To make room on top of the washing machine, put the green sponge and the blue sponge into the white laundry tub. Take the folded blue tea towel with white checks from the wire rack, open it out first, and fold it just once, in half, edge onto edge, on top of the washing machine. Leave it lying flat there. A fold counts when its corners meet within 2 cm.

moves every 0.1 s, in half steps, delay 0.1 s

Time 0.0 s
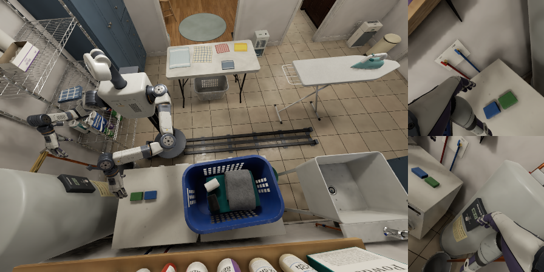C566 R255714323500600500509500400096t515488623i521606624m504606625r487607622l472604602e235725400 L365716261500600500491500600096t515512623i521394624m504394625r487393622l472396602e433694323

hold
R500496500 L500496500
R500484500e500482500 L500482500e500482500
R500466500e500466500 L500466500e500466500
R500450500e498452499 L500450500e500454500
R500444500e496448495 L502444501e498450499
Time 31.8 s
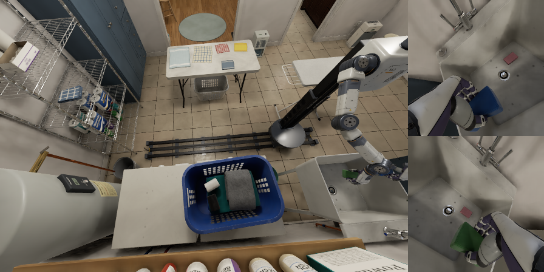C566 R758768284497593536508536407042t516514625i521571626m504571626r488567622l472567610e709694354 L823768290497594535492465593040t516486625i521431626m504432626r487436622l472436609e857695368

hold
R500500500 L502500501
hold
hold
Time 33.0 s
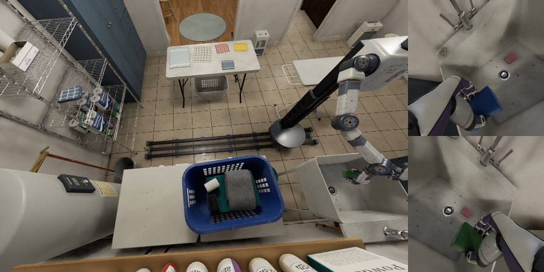C566 R758769284497593536508536407042t516514625i521571626m504571626r488567622l472567610e709694354 L823769290497594535492465593040t516486625i521431626m504432626r487436622l472436609e859684364

Le491458481
Le488456481
Le483458481
L500500500502500501500e480460483
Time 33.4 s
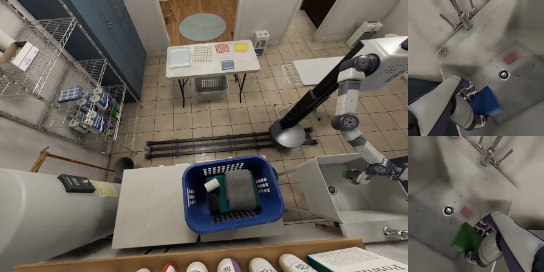C566 R758769284497593536508536407042t516514625i521571626m504571626r488567622l472567610e709695354 L823769290497594535492465593040t516486625i521431626m504432626r487436622l472436609e857675360

Le478462487
Le474466485
Le473468487
Le472470488
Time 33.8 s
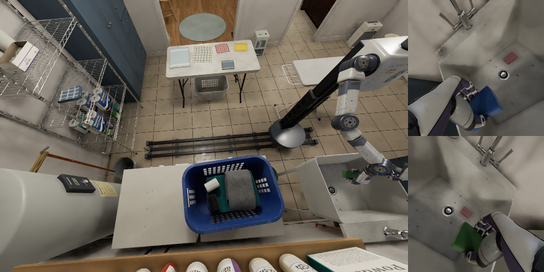C566 R758769284497593536508536407042t516514625i521571626m504571626r488567622l472567610e709695354 L823769290497593536492464593040t516486625i521431626m504432626r487436622l472436609e852668358

L500500500e471472490
Le468474491
hold
hold
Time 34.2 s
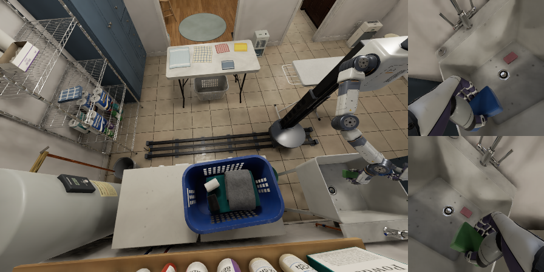C566 R758769284497593536508536407042t516514625i521571626m504571626r488567622l472567610e709695354 L823769290497593536492464593040t516486625i521431626m504432626r487436622l472436609e846663356

hold
R500500500
Re499490495
Re495474488
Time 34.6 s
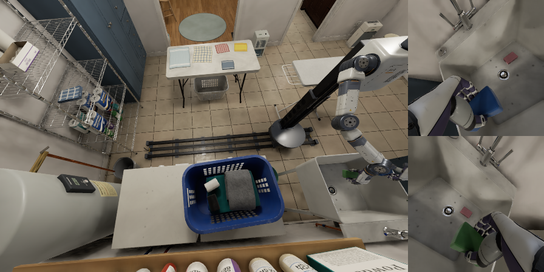C566 R758769284497593536508536407042t516514625i521571626m504571626r488567622l472567610e709694354 L823769290497593536492464593040t516486625i521431626m504432626r487436622l472436609e846663356

Re494460483
Re499462481
Re500460484
Re505458484
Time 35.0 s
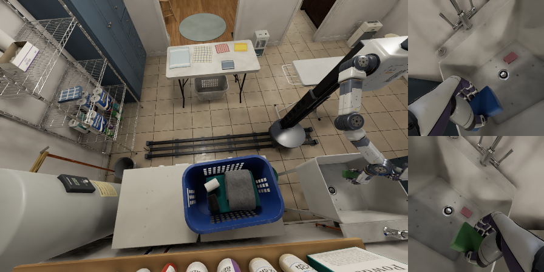C566 R758769284497593536508536407042t516514625i521571626m504571626r488567622l472567610e708686350 L823769290497593536492464593040t516486625i521431626m504432626r487436622l472436609e846663356

Re509458484
Re514460485
Re515460486 L500500500
Re520460486
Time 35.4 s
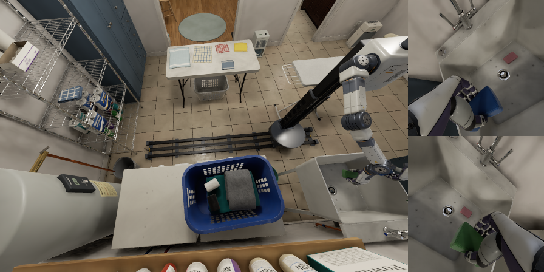C566 R758769284497593536508536407042t516514625i521571626m504571626r488567622l472567610e710678347 L823769290497593536492464593040t516486625i521431626m504432626r487436622l472436609e846663356

R500500500e520462489
Re524464491
Re526468492
Re526468495
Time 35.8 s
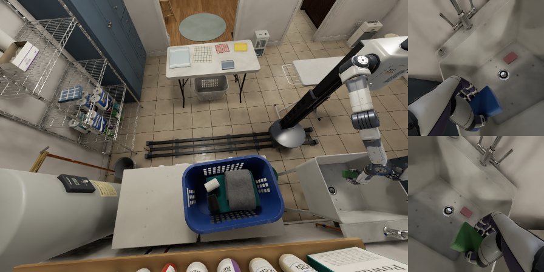C566 R758769284497593536508536407042t516514625i521571626m504571626r488567622l472567610e715670345 L823768290497593536492464593040t516486625i521431626m504432626r487436622l472436609e846663356

Re531470495
Re525478496
hold
hold
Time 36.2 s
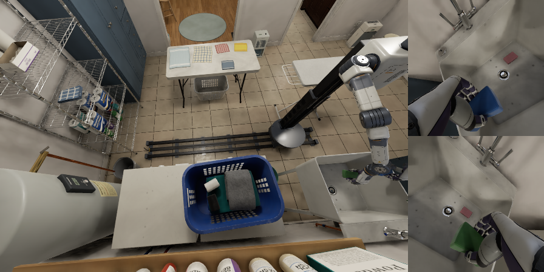C566 R758769284497593536508536407042t516514625i521571626m504571626r488567622l472567610e719666345 L823769290497593536492464593040t516486625i521431626m504432626r487436622l472436609e846663356

hold
hold
R500504500 L500502500
R500510500e504506500 L500510500e498506499
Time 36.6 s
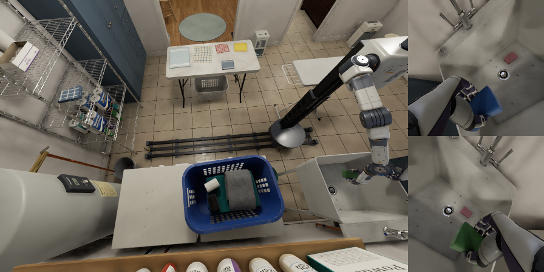C566 R758769284497593536508536407042t516514625i521571626m504571626r488567622l472567610e719666345 L823769290497593536492464593040t516486625i521431626m504432626r487436622l472436609e846663356

R500518500e504514500 L500518500e498516499
R500524500e503522499 L500526500e498522499
R500530500e500532500 L500530500e501528498
R500540500e500540500 L500540500e500540500
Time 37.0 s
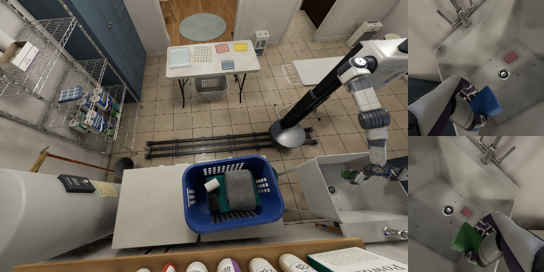C566 R758774284497593536508536407042t516514625i521571626m504571626r488567622l472567610e720671345 L823774290497593536492464593040t516486625i521431626m504432626r487436622l472436609e846668356

R500546500e500546500 L500546500e500546500
R500552500e502552501 L500554500e500552500
R500558500e502558501 L498558499e497558501
R500556500e502556501 L498554499e497554501
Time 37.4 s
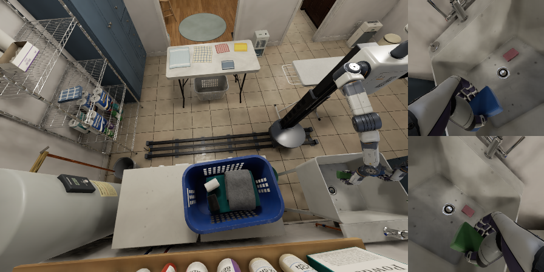C566 R758784284497593536508536407042t516514625i521571626m504571626r488567622l472567610e720681345 L823784290497593536492464593040t516486625i521431626m504432626r487436622l472436609e846679356

R500548500e502548501 L500548500e500546500
R500542500e500542500 L500542500e502542501
R500542500e500544500 L500544500e502544501
R500544500e500546500 L500544500e500544500
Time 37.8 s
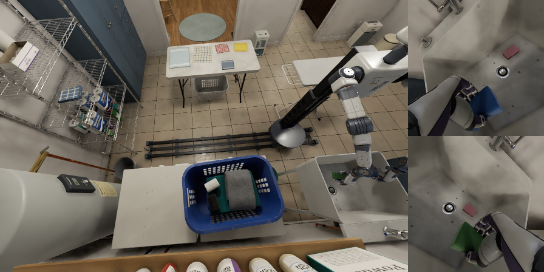C566 R758794284497593536508536407042t516514625i521571626m504571626r488567622l472567610e720691345 L823794290497593536492464593040t516486625i521431626m504432626r487436622l472436609e846688356

R500542500e500542500 L502542501e500542500
R500538500e500538500 L500536500e500536500
R500534500e500534500 L500534500e500532500
R499538502e500538500 L500540500e500538500
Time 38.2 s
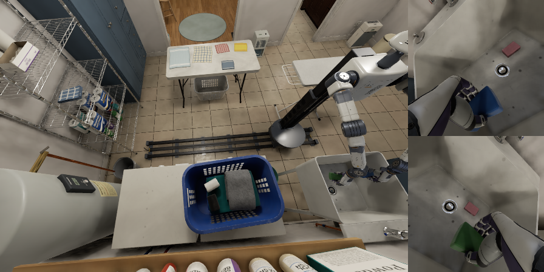C566 R758802284497593536508536407042t516514625i521571626m504571626r488567622l472567610e720699345 L823802290497593536492464593040t516486625i521431626m504432626r487436622l472436609e846696356

R500538500e500538500 L500538500e500538500
R500540500e500540500 L500538500e500538500
R500536500e500536500 L500536500e502534501
R500536500e500536500 L500536500e502536501
